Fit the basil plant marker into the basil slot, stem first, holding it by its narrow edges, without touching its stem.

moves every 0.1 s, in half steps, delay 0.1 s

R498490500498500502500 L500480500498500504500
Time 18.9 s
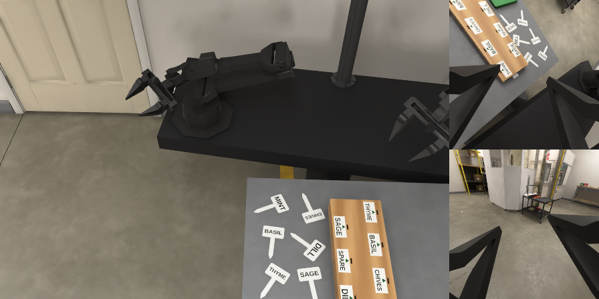C551 R417754500420508440441469575066 L597732431439575473441480578066

R499490494502496502500
R502488482508488501500
R508484465516476500500
R512478448524462501500
R519476433530452503500
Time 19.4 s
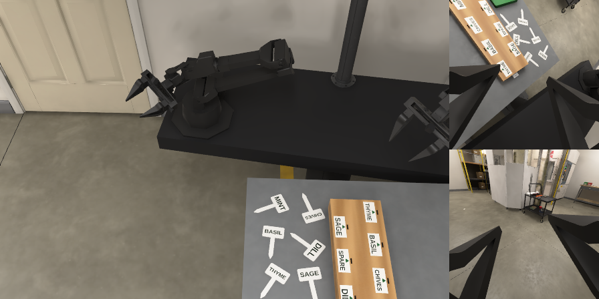C551 R418755498423511437437468571066 L597732431440575473441480578066

R525476423537440506500
R536478411546430511500
R543480404550422514500
R549484400553416520500
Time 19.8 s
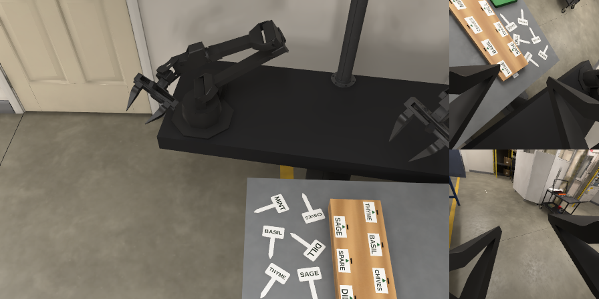C551 R423753485448527419419455537066 L597732431440575473441480578066

R553488399553412524500
R555492401552412530500
R558496405548412535500
R561500404545410539500
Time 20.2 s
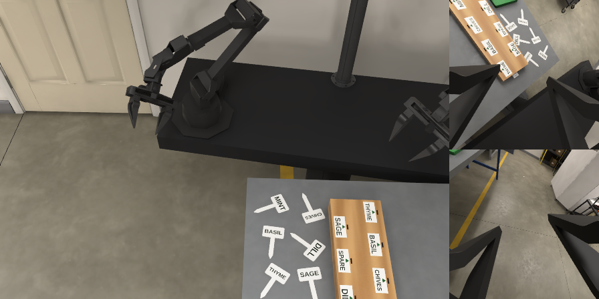C551 R430753472481546413418444489066 L597732431440575473441480578066

R563502404541410544500
R567504402537412546500
R573508401534412548500
R579512400530412551500
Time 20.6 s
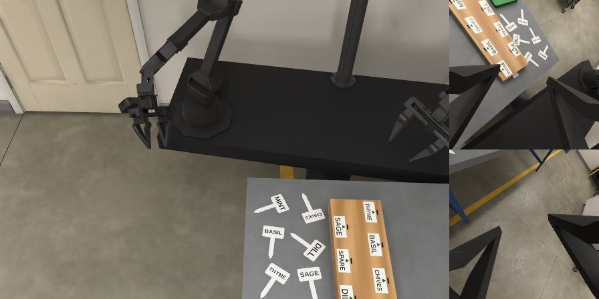C551 R441755457509566426448440440066 L597732431440575473441480578066

R587518397526410553500
R597522394523410556500
R609526393519410558500
R625530393515410559500
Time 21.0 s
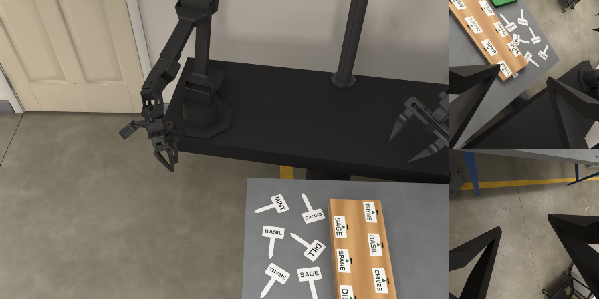C551 R454760442521582447499446416066 L597732431440575473441480578066

R637536398509410559500
R648540404505412558500
R653544412500416554500
R654544424498422551500
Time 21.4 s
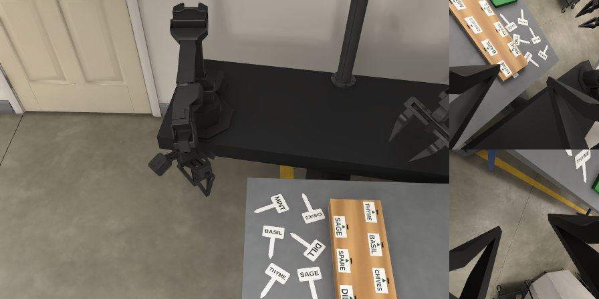C551 R474768427515592465554462425066 L597732431440575473441480578066

R650542437495428547500
R641540448495436541500
R632536459492444535500
R617530468491452529500
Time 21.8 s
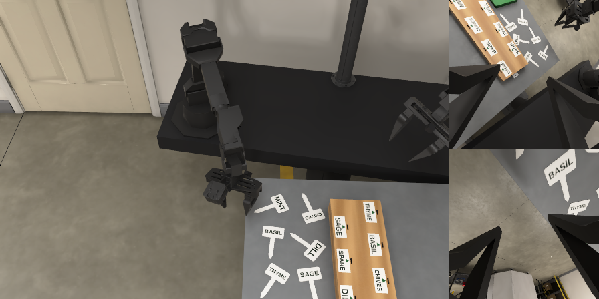C551 R500779416503595470589484457066 L597732431440575473441480578066

R602524476491460525500
R582514480492468519500
R565506485493476513500
R543498487493482509500
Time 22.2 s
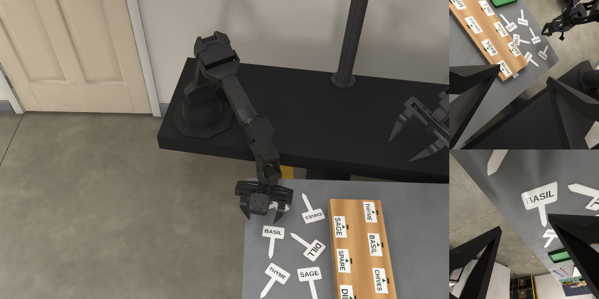C551 R515786414496595469597496477066 L597732431440575473441480578066

R525490489
hold
hold
R511482489
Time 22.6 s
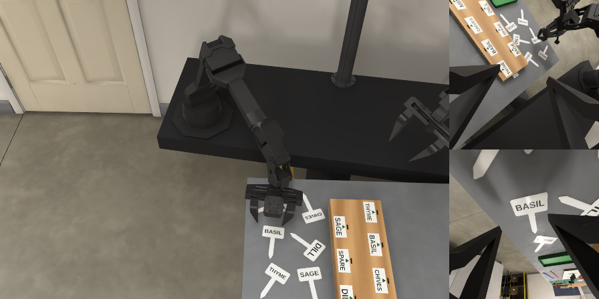C551 R518787414494595468598500481066 L597732431440575473441480578066

R514494480495500494500
R517508472497504490500
R518518468497506488500
R515522470497506488500
R506520479497506490500
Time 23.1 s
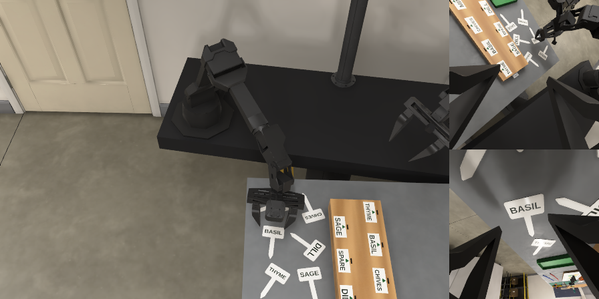C551 R521791412497595469598497480066 L597732431440575473441480578066

R501514488499506492500
R497504492
hold
R495494494
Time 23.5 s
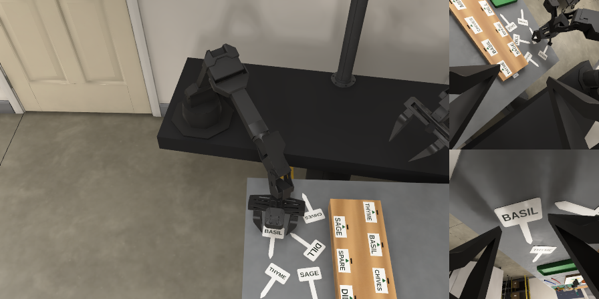C551 R521795410499595470598494479066 L597732431440575473441480578066

hold
hold
R495496494498504500500
R495502494
R495506493
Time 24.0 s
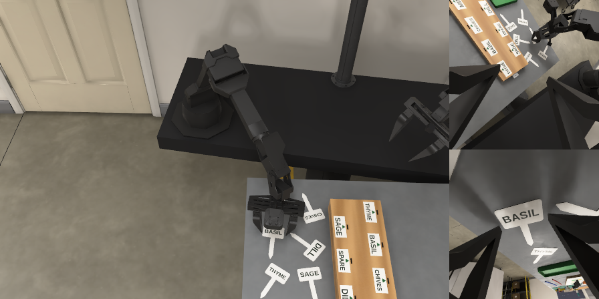C551 R521796411499595470597494478066 L597732431440575473441480578066

R497504494
R497500494
R497498494
R497498494498502500460
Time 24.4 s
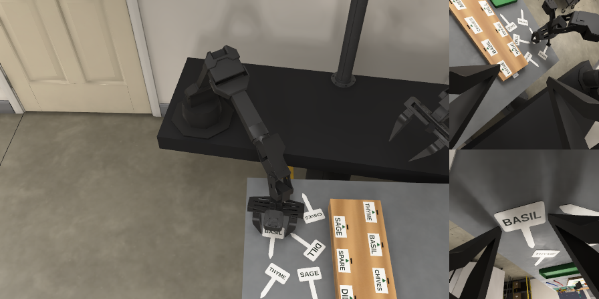C551 R521797410498595470597495478066 L597732431439575473441480578066

R497498494498502500460
R497498494498502500460
R498498496498502500490
R498498496498502500490
R498498496498502500490
hold
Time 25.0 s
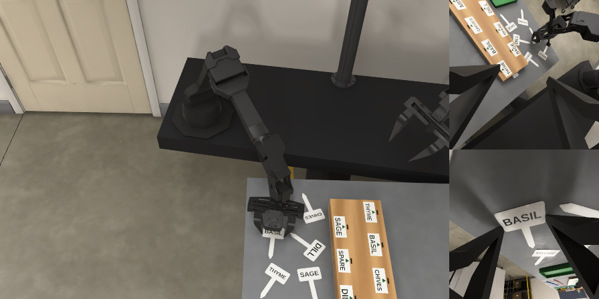C551 R521797410498595469597495477059 L597732431440575473441480578066

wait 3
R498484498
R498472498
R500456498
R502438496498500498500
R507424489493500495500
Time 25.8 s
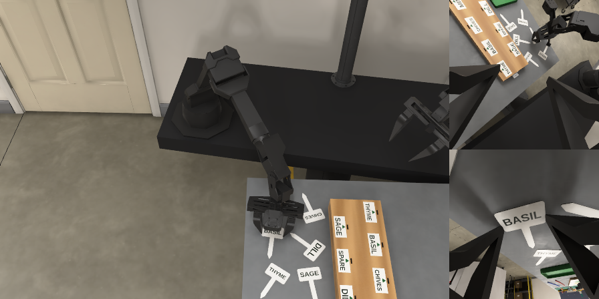C551 R520797411496596472597497476059 L597732431440575473441480578066

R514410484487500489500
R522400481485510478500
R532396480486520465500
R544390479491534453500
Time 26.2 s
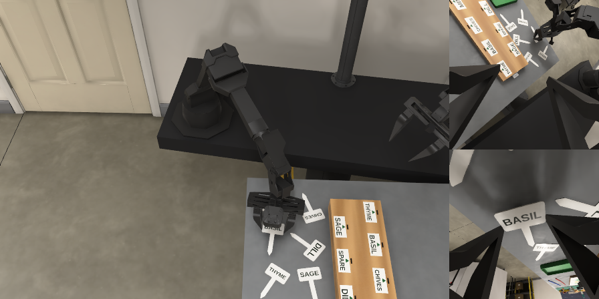C551 R522791411500596471596492474060 L597732431440575473441480578066

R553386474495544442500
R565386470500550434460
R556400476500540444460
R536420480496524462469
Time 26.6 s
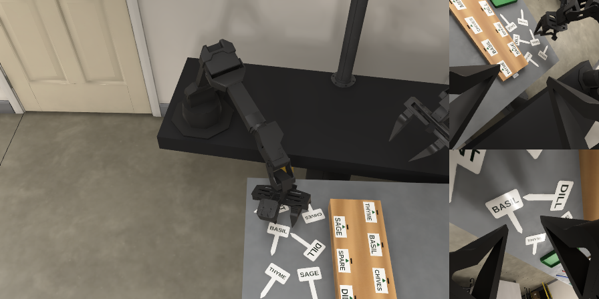C551 R529782409517594471585471456031 L597732431440575473441480578066

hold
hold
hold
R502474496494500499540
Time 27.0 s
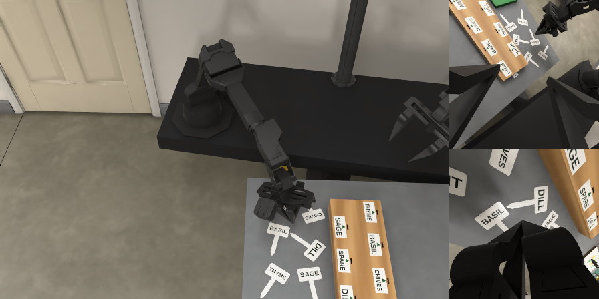C551 R533778409526592471576462447000 L597732431440575473441480578066

R492478503493496507540
R479486512492492517540
R472502523493486529527
R471514529492480537500
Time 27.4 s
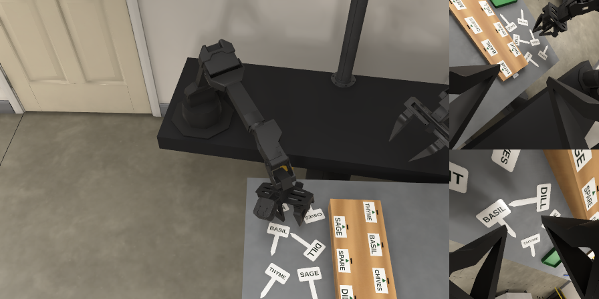C551 R531781409521594472579467449063 L597732431440575473441480578066

R477522527491476541500
R482528520491474541500
R489526511492476535500
R493524507495482527500
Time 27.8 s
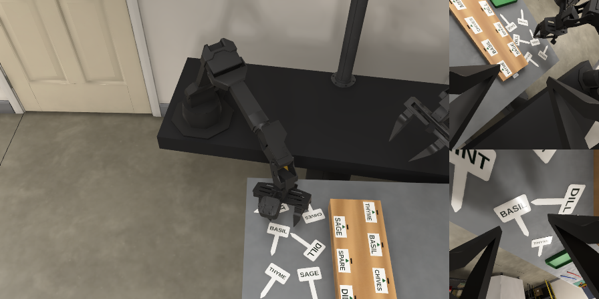C551 R527786413505596472589483458066 L597732431440575473441480578066

R496514502496488517500
R500502500
hold
hold
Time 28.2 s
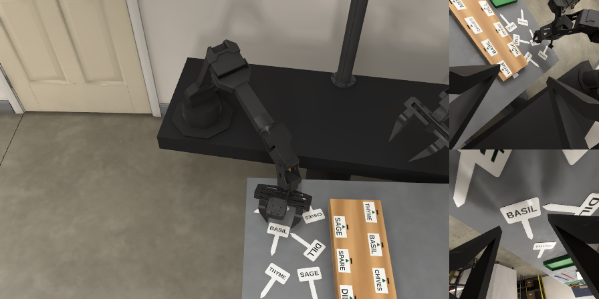C551 R525791414496595471593494465066 L597732431440575473441480578066

R508502499498496500500
R508514499498494502500
R508520499
R508516499498494502500
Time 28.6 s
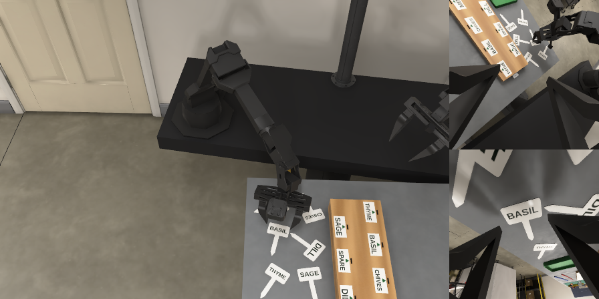C551 R525793414495595471594495466066 L597732431440575473441480578066

R508506499498494500500
hold
hold
hold
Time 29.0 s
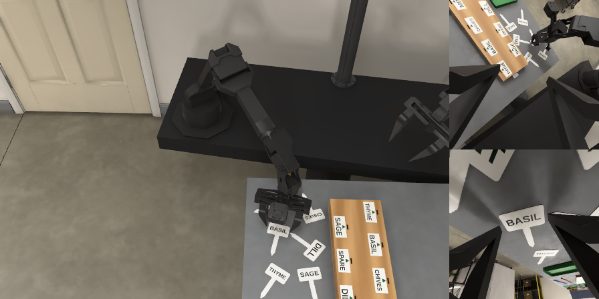C551 R525796414494596471594496467066 L597732431440575473441480578066

R506496497498500498500
R504502496498504498500
R504506496
R504504496
hold
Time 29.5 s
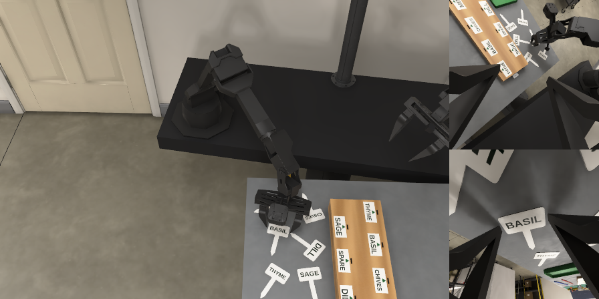C551 R525797414494596471594496466066 L597732431440575473441480578066

hold
R502498496498502498460
R502498496498502498460
R502498496498502498490
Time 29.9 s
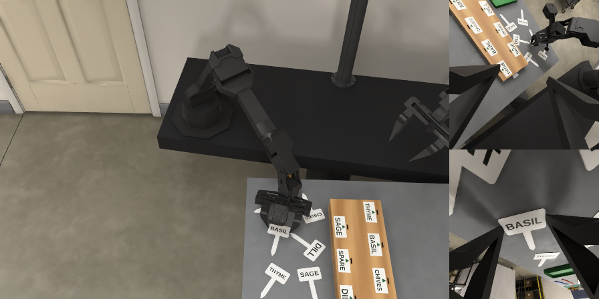C551 R525797414495596471594495466059 L597732431439575473441480578066

R500498498498500498490
R500498498498500498490
R500498498
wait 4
R500484500
R500472500
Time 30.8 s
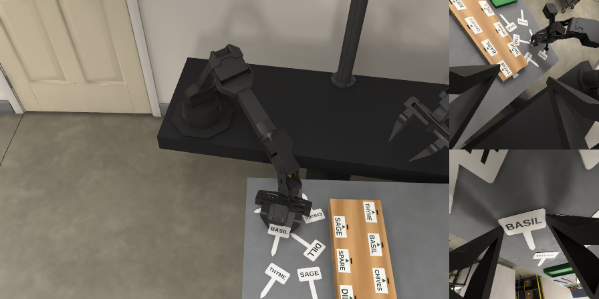C551 R525797414495595470594495466059 L597732431439575473441480578066

R500456500
R502440498498502498500
R505430491495506493500
R513420486492512483500
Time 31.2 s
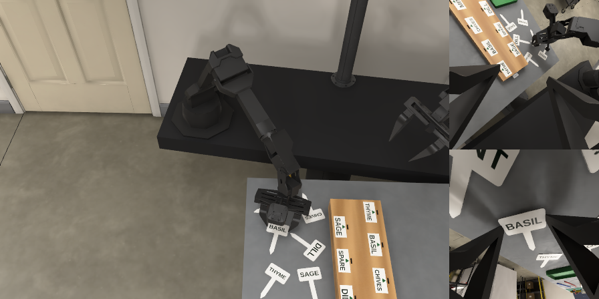C551 R524797416493596474594497465059 L597732431439575473441480578066

R520410482492520469500 L500482500
R526402479493530459500
R537390474494540446500
R551380470497548436500
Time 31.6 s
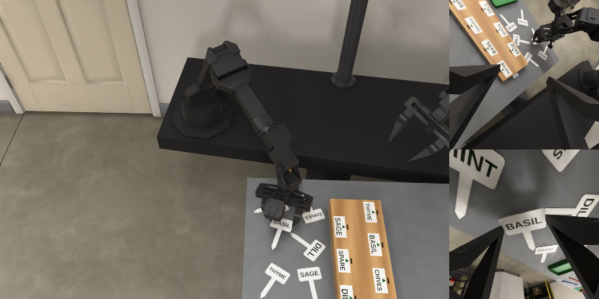C551 R528788415505597475586483452059 L597732431439575473441480578066

R571372466500550428500
R582368462505550421500
R594368461509548418500
R602372460515546418500
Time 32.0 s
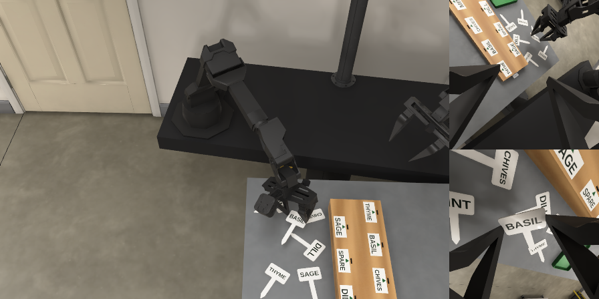C551 R540775411534591475559459430059 L597732431439575473441480578066

R608382459521544417500
R614400459527540418500
R618410458533536418500
R620414456537532419500
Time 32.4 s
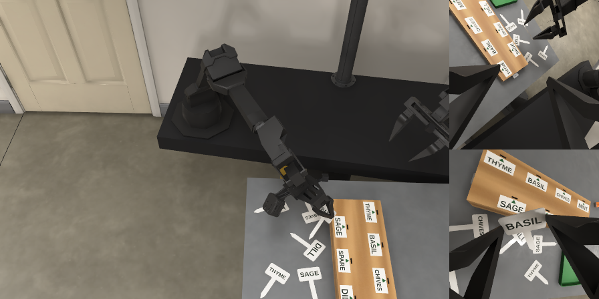C551 R557762406564573476521454414059 L597732431439575473441480578066

R620422458539526421500
R618428462539520423500
R613438469536514429500
R606448476533510436500
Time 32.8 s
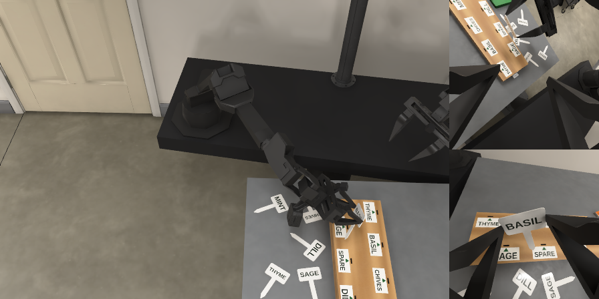C551 R574755399586548480493473404059 L597732431439575473441480578066

R591456484528506446500
R575464487523502455500
R555468490516502464500
R540470493511500473500
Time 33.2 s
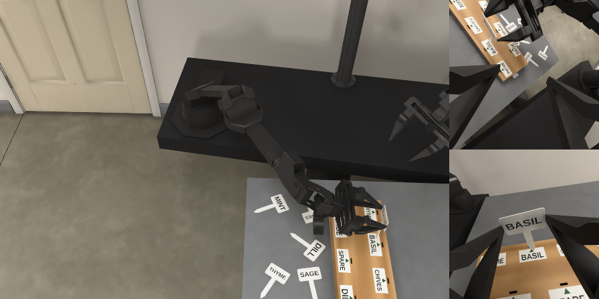C551 R586755396594529484486492401059 L597732431439575473441480578066

hold
hold
hold
R509464505
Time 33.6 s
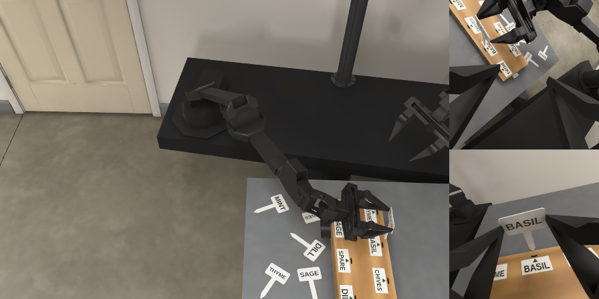C551 R589755395596524484485496401059 L597732431440575473441480578066

hold
R508468503
R504478500
R500490496500500496500
R497500494502498498500
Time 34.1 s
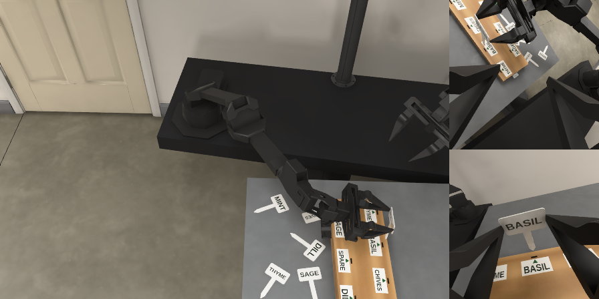C551 R589755395596524484485496401059 L597732431440575473441480578066

R497502492
R495498493
R493488491500500496500
R493478491
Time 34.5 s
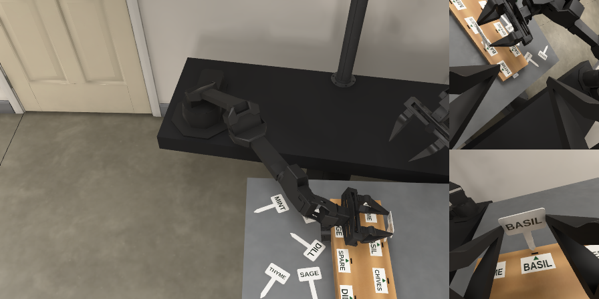C551 R589761395596525487486499401059 L597732431440575473441480578066

hold
hold
hold
R497470494496502496500
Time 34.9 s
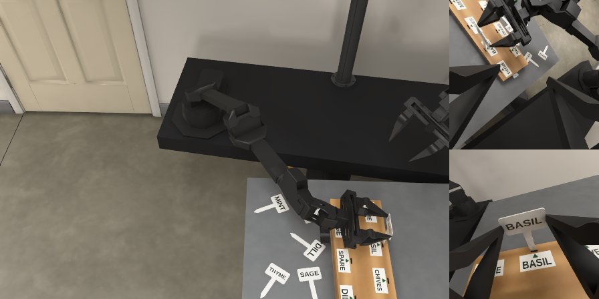C551 R589762395596526487487500401059 L597732431440575473441480578066

R500474496
R500478496
R500482496
R500486496498502496500
R502488498
R500488498
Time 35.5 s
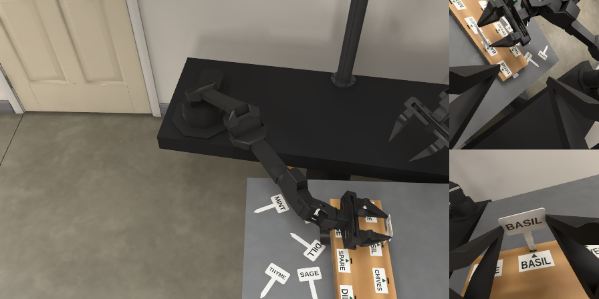C551 R589763394596525486486500401059 L597732431440575473441480578066

R500484498498500496500
hold
hold
R498476498
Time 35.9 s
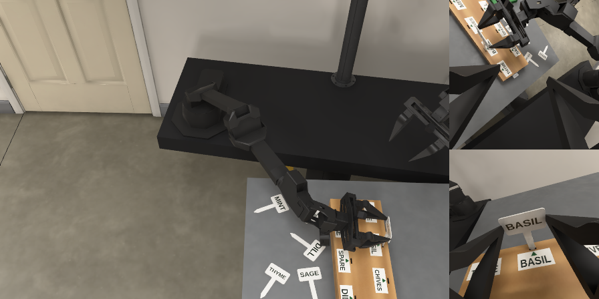C551 R589765394596526487486501401059 L597732431440575473441480578066

R498478498
R498482496495500494500
R497486494495500494500
R497492492
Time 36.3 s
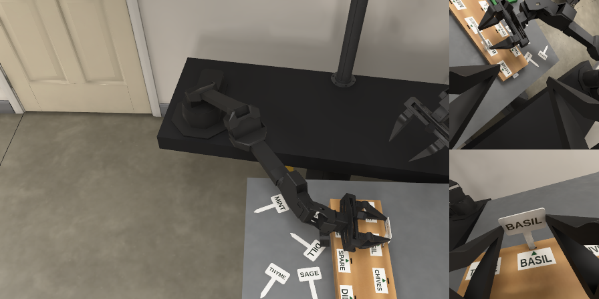C551 R589766394596525487486501401059 L597732431440575473441480578066

R497500492
R497500492496500496500
R497500492
R497502492498500496500
